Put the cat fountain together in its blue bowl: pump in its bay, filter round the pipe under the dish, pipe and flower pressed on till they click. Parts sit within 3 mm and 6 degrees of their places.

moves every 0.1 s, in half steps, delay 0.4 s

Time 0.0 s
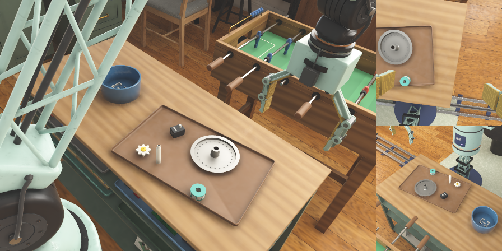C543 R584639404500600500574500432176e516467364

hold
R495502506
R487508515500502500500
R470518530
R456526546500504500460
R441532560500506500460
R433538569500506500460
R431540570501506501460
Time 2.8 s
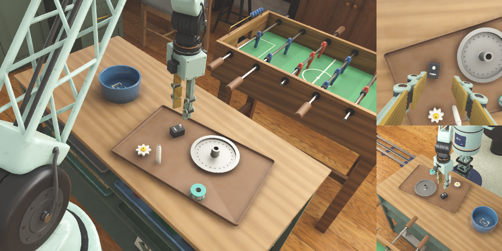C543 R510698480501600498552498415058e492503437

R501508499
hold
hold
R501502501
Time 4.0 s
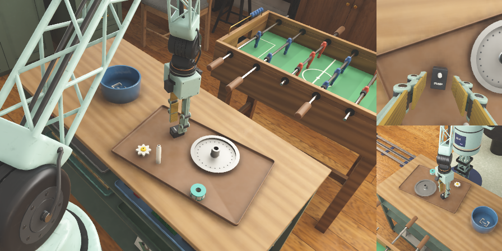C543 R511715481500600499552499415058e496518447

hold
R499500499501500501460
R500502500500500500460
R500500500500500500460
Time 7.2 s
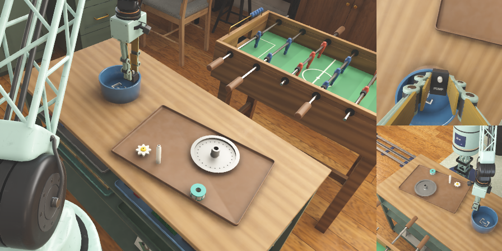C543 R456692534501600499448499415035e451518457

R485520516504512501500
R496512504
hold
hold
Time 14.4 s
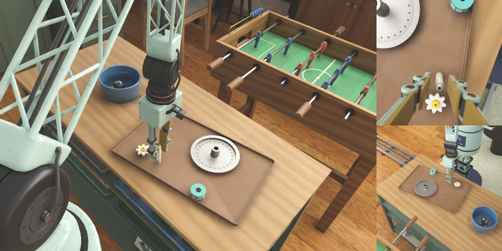C543 R495711443500600500443500418039e494508441

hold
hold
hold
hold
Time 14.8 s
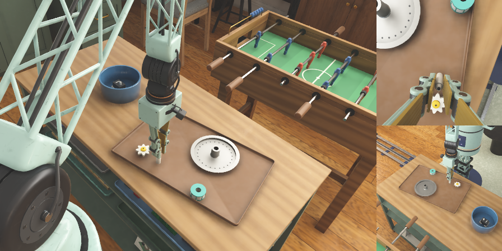C543 R495711443500600500443500418016e494509441

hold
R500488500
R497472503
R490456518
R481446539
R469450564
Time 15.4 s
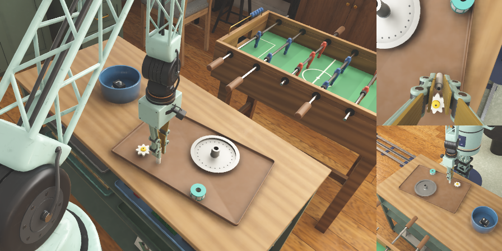C543 R495710443500600500443500418015e493508440

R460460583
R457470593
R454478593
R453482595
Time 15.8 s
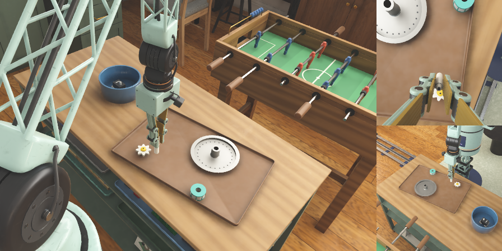C543 R491700451500600500443500418016e485498435

R450484595503500503500
R451486593
R453486595
R454486596
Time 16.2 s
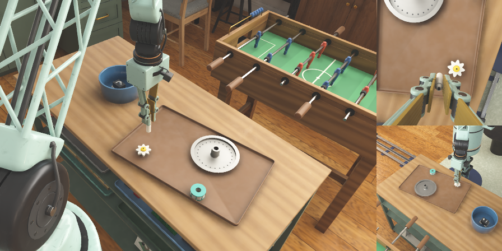C543 R480693474501600498443499418015e472497438

R453486595
R453486595
R454486593
R454486596
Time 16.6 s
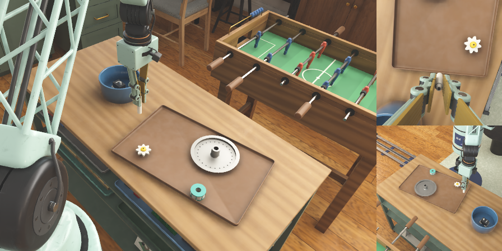C543 R469690495501600498443499418015e462500442

R454488596
R453492595
R454496593
R458504586
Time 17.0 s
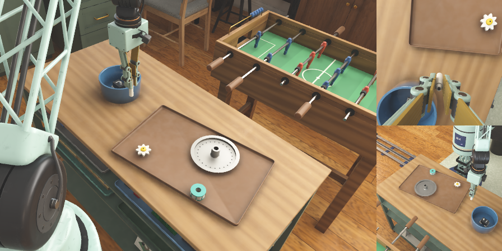C543 R459686516500600498443499418015e454505448

R463512577
R476520551
R489520525
R497514506
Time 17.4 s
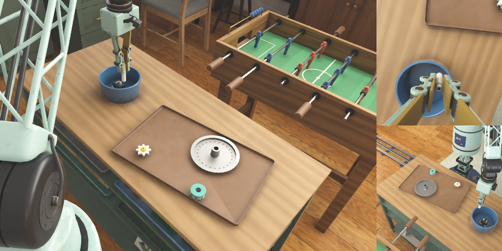C543 R450686534500600498443498418015e447515455

hold
hold
hold
R498508509
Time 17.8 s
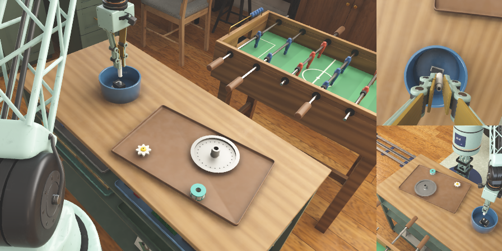C543 R446689541500600499443499418015e445521459

R497518516
R495532514
R498538509
R499532504
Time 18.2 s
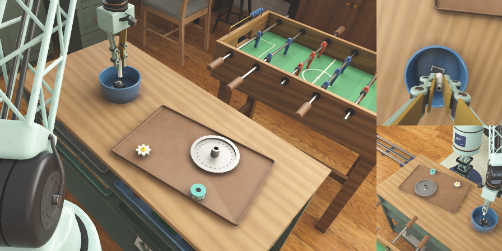C543 R446690541500600500443500418015e445521459

R500522500
R500518500
R500518500
R500522500
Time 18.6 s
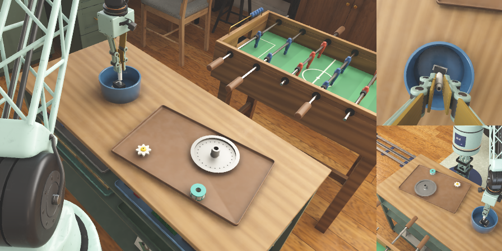C543 R446698544500600499443499418015e445527463

R500524500
R500524500
R500524500
R500526500
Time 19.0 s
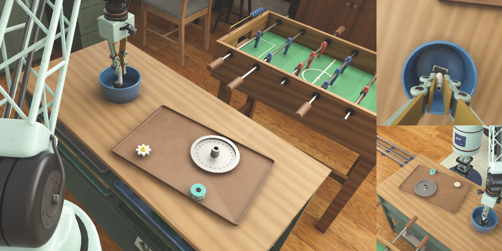C543 R446702544500600500443500418015e445530464

hold
hold
R501516499
R501508499
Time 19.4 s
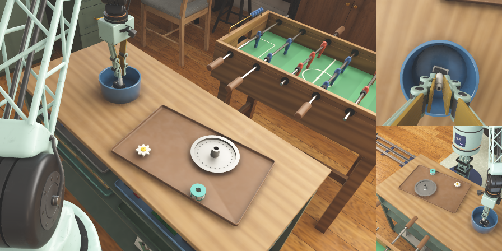C543 R445702544500600500443500418015e445531465

R500500500
R500492500
R500490500
hold
hold
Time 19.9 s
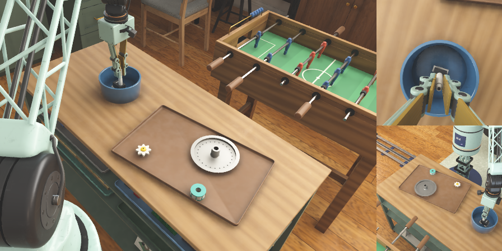C543 R446702544500600500443500418015e445530464

hold
hold
hold
R500502500
R500506500
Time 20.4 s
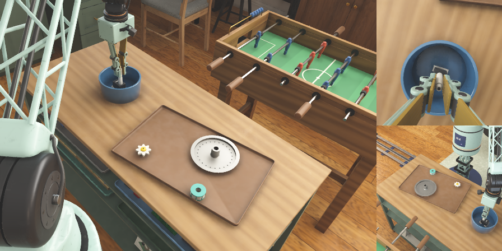C543 R446701544500600500443500418015e445530464

R500508500
R500506500500500500519
R500504500
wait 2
R500498500
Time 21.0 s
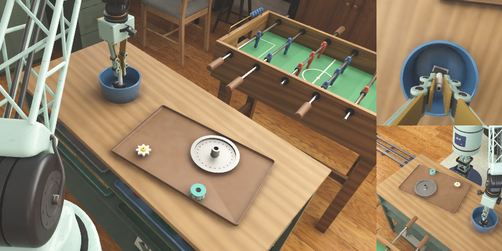C543 R446702544500600500443500418015e445530465

R500488500
R501472499500498500500
R501444496500490500500
R505422491500484500500
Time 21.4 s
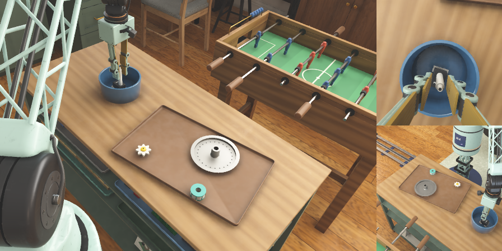C543 R446703544500600500443500418034e445531465

R514410478500478500500
R524412465499476499539
R535426446497474500500
R546446428497474500500
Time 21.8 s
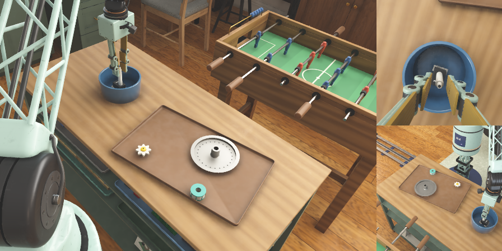C543 R446691543500600501449500414034e445522460

R552472418497474500500
R555490412494474500500
R556506411494476500500
R557516409496476499500
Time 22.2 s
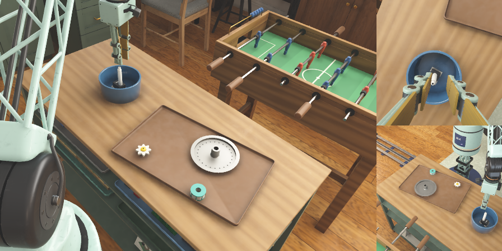C543 R452676533500600502465502407045e449505448

R556518411496474499500
R556518411496474499500
R558518412496476499500
R555518412496476499500
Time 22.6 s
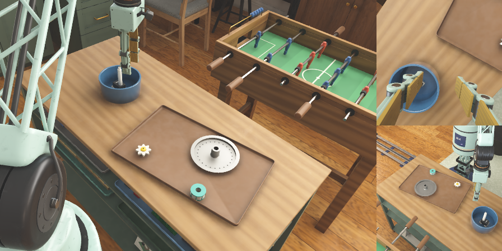C543 R466675512500600502486502401073e458497440

R555520412496474499500
R556518411496474499500
R556518411497476497500
R556518413497476497500
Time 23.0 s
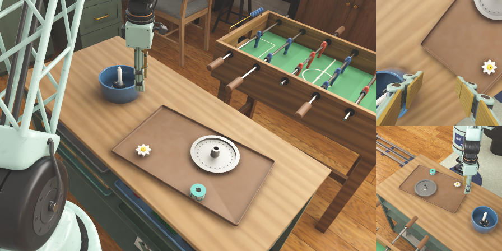C543 R477679494499600502503502400073e467492434

R555520412496474499500
R556518411496476499500
R556518411496476499500
R555518412497474497500
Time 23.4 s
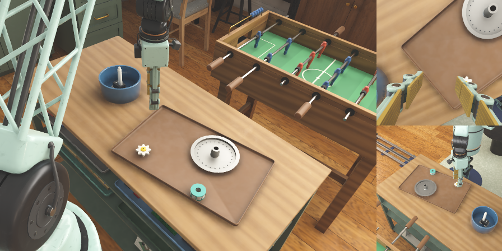C543 R491683473500600502525502403073e478490429

R556520413497474497500
R555518412497476500500
R555520412497476500500
R555522412497476497500
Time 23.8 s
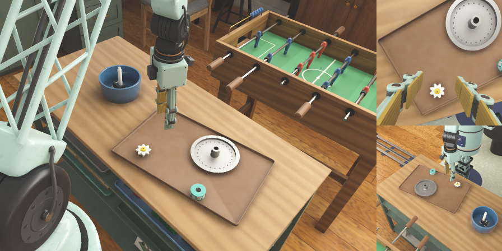C543 R503688453500600501544501410073e490489423

R553526414497476497500
R552532415497472500500
R551542422499472501500
R549552431499476501500
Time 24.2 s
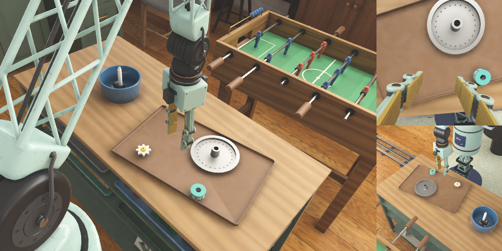C543 R514691436499600501558501419073e506491417

R543560450497478500500
R531564466497480497500
R515554484498484496500
R505536494498492496500
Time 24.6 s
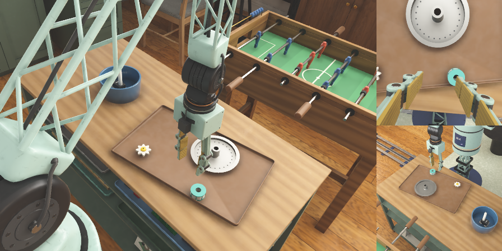C543 R524700417499600501573502432073e525499412

R500518500
hold
hold
hold
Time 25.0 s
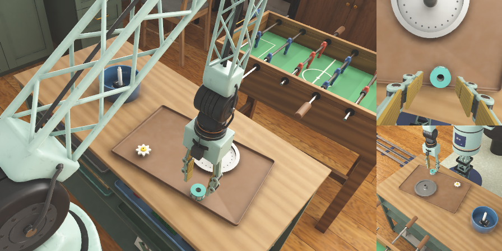C543 R530712410499600501582501442073e536511415

R500514500
R500526500
R501530501
R500526500
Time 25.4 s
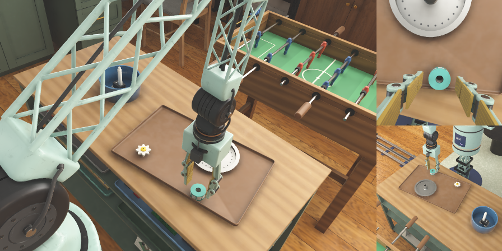C543 R530714410500600500582500443073e535512416

R500516500
hold
hold
R500498500500500500460
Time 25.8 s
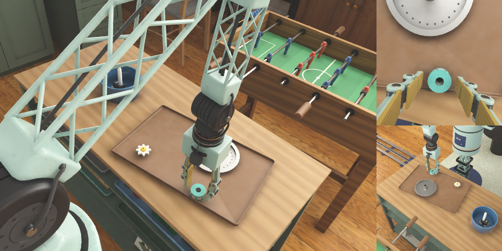C543 R530719410500600500582500443074e538518419

R500500500500500500460
R500500500500500500460
R500500500500500500460
R500500500500500500490
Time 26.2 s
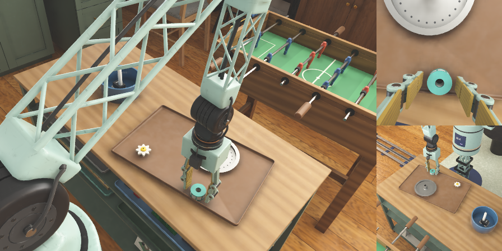C543 R530720410500600500582500443072e538518419

R501500499500500500490
R500500500500500500490
R500500500
hold
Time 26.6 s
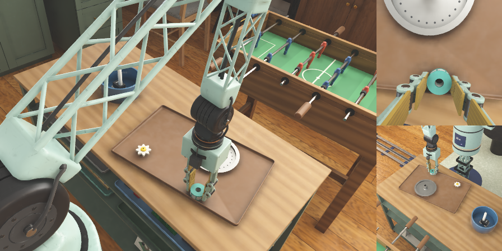C543 R530720410500600500582500443050e538518419

hold
hold
hold
R500488500
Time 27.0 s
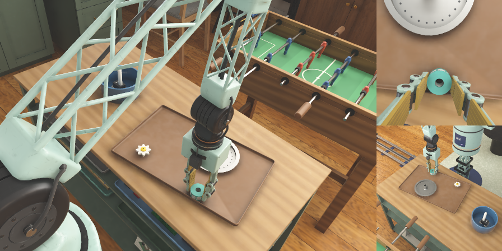C543 R530720410500600500582500443050e538518419

R499474504
R490456518
R479446535
R465448557
R457458577
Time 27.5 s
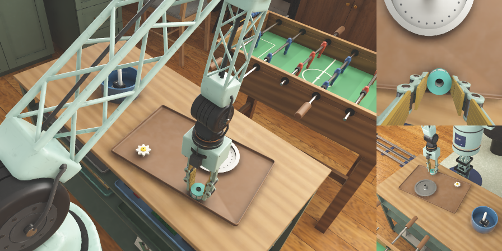C543 R530716411500600500582500443050e537515418

R454470587
R451476588
R454478590
R452480592
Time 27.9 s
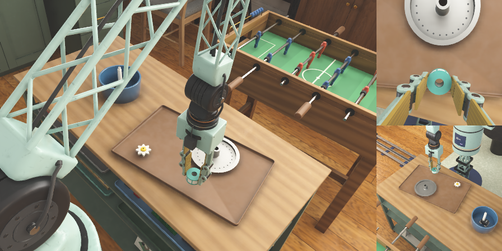C543 R522706425501600499582499443050e521504421

R453480595
R450482595
R448484591
R447484589
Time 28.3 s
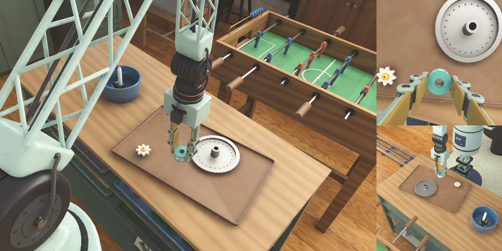C543 R512702442500600499582500443050e504501428

R448484591
R448484591
R448486591
R448486591
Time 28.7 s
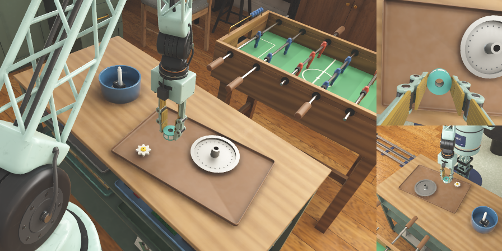C543 R500698464501600499582498443050e489500435

R448484591
R449484589
R449486589
R449486589
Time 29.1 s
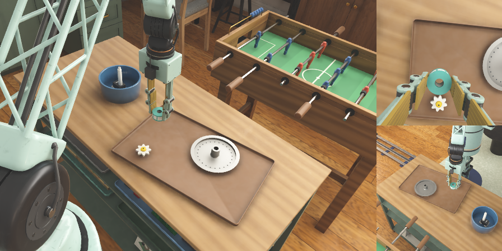C543 R489694482501600498582498443050e477501440

R448484591
R449484589
R449486589
R448486591
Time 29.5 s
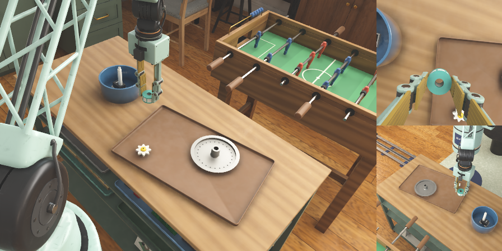C543 R477690504501600498582498443050e467504445

R449484589
R451484588
R453486582
R460488572
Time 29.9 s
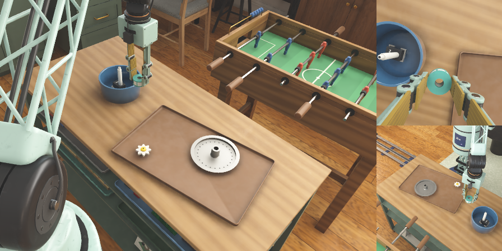C543 R465686524501600498582499443050e458510451

R472494552
R483496531
R494498513
hold
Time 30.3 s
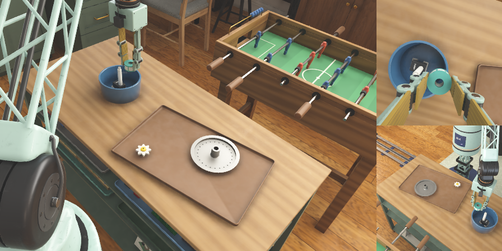C543 R456683540501600498582498443050e451517456

hold
R500500500
R497500500
R487500499
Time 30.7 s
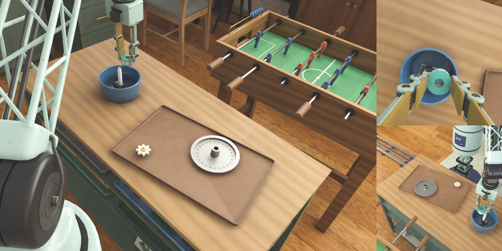C543 R454683544500600500582500443050e450518457

R477502498
R463508499
R456516498
R469526499
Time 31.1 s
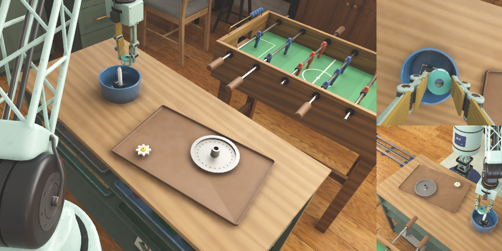C543 R452683544500600500582500443050e449518457

R490530499
R501530501
R503530500
R500536500
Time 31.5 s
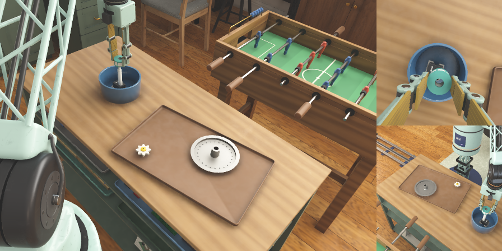C543 R445686543501600500582499443050e444520459

R500542500
R500552500
R500562500
R500560500
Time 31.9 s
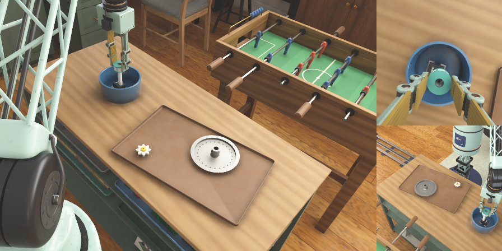C543 R445694543500600499582500443050e445525461

R500548497
R500534500
R500524500
R500512500
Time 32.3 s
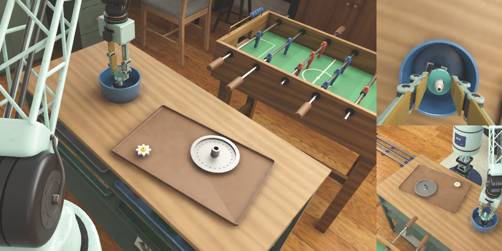C543 R445706543500600499582499443050e445533466

hold
hold
R500502500500500500514
hold
